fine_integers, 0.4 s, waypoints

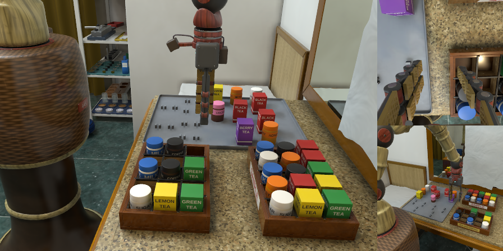R 592 -132 127, 0 0 -100, 10 -99 0, 56. Base. Camera 658 -889 459, -12 89 -44, 99 15 2
59210,-13193,12734,31368,1616,-64,5554,0,0,0

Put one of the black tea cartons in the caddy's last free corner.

70278,-2444,12801,31388,1891,23,5554,-14,11,2
